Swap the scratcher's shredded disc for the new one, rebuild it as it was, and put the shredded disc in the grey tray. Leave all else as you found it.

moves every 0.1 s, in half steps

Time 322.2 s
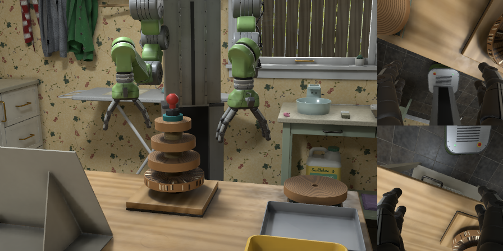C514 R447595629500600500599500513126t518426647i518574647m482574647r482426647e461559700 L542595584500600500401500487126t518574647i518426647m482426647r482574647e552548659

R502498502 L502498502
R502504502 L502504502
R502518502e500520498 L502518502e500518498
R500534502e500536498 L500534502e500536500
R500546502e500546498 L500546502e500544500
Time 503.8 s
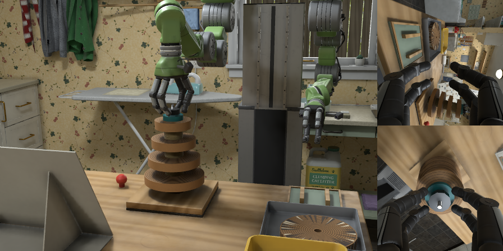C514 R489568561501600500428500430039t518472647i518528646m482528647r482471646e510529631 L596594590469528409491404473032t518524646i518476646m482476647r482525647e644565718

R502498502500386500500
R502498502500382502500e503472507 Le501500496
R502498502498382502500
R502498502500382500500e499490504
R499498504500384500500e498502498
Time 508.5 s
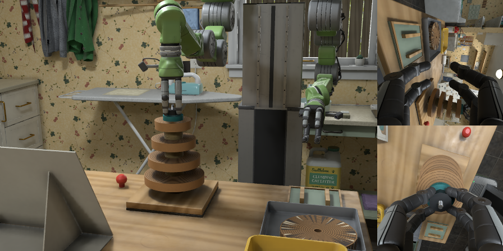C514 R489568561500600500508500600015t519486646i518517646m482518646r482483646e510527632 L596594590469528409491404473032t518524646i518476646m482476647r482525647e644565718

R504498501500618500500e500496498 Le500508498
R504498501500618500500e500496498
R504498501500618500500e501500496
R504498501500616498500e499502496
R504498501500616498500e499500496
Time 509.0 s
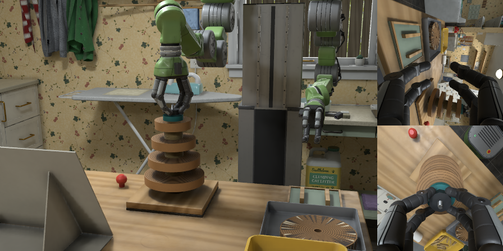C514 R489568561501600500593500536015t519486646i518516646m482518646r482483646e511527632 L596594590469528409491404474032t518524646i518476646m482476647r482525647e644566718

R502498498500618500500e501498496
R502498498500618500500e501498496
R502498498500618500500e500498498
R502498498500618500500e500498498
R502498498500616500500e500496500 Le502508500
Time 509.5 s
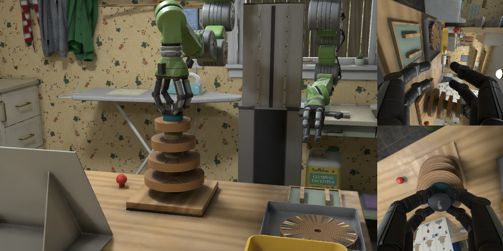C514 R490568561500600500573500431015t519485646i518516646m482517646r482483646e511527632 L596594590469528409491404474032t518524646i518476646m482476647r482525647e644565718

R500498498500618500500e500496500
R500498500500618500500e498500500
R500498500500618500500e498502500
R500498500498616500500e500502498
R500498500498616500500e500502500
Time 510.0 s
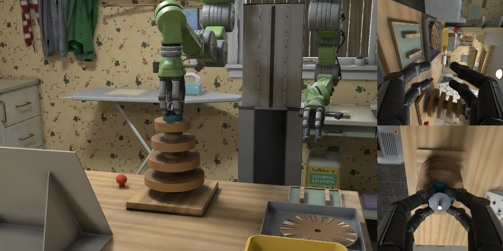C514 R490568561500600500470500405014t519485646i518515646m482517646r482482646e511527632 L596594590469528409491404473032t518524646i518476646m482476647r482525647e644565718

R500498500500618500500i501481491m501480491r501521490
R500498502500618500500
R502498502498590500500e499516496
R502498502498544500500
hold
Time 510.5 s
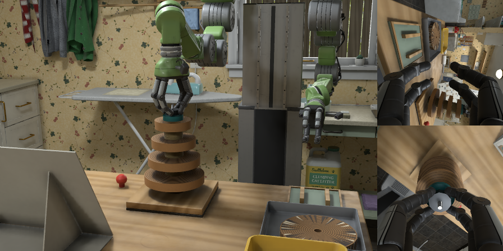C514 R489568561500600500413500451014t519485646i518516646m482517646r482482646e510530631 L596594590469528409491404473032t518524646i518476646m482476647r482525647e644565718

hold
Rt499509497i501487495m501487495r501513495
Rt500503499i500496499m500495499r500505499
Rt500499500i500501500m500501500r500499500
Rt500499500r500499500
Rt500499500i500501500m500501500r500499500
Rt500498500i500501500m500501500r500498500
Rt500493500i500505500m500505500r500494500
Rt499488500i500510500m500510500r500489500
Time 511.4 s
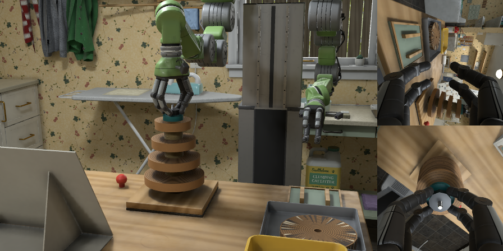C514 R489568561500600500413500451023t519481647i518520647m482521647r482478646e510530631 L596594590469528409491404473032t518524646i518476646m482476647r482525647e644565718

Rm500510500r500492501
R500498502t500496500i500505500m500504500r500497500
R500498502500492500500
R500498502500450500500m500498500
R502498502500406500500
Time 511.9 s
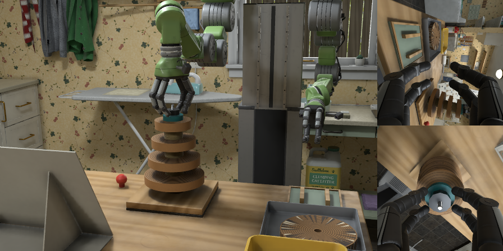C514 R490568561501600500422500437040t519472647i518528647m482529647r482472646e510530631 L596594590469528409491404473032t518524646i518476646m482476647r482525647e644565718

R502498502500386500500e503472507 Le501500496
R502498502500384502500
R500498502498384502500
R499498504500382500500e500492500
R499498504500382500500
